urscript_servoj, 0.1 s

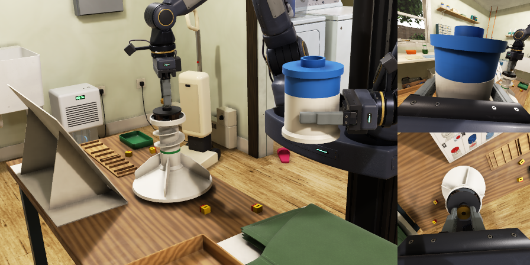R joints -37 33 -47 91 4 63 15, 486 -227 1012, 0 0 -100, -36 -93 1, 27. L joints 35 17 -6 121 88 76 29, 461 269 1091, 73 -68 0, -68 -73 0, 98. Torso joints 522. Base. Camera 1086 877 1356, -50 -80 -34, -83 55 -5
servoj([-0.6374, 0.5770, -0.8157, 1.5888, 0.0620, 1.1032, 0.2627]) # right
rq_move(193) # right
servoj([0.6084, 0.2960, -0.1068, 2.1060, 1.5318, 1.3236, 0.5033]) # left
rq_move(28) # left
set_torso([0.522])
set_base([0.000, 0.000, 0.0000])

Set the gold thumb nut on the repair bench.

servoj([-0.5555, 0.5411, -0.6900, 1.5852, -0.0159, 1.1062, -0.1647]) # right
rq_move(255) # right
servoj([0.6079, 0.2942, -0.1065, 2.1062, 1.5323, 1.3232, 0.5045]) # left
rq_move(51) # left
set_base([0.000, 0.000, -0.0002])
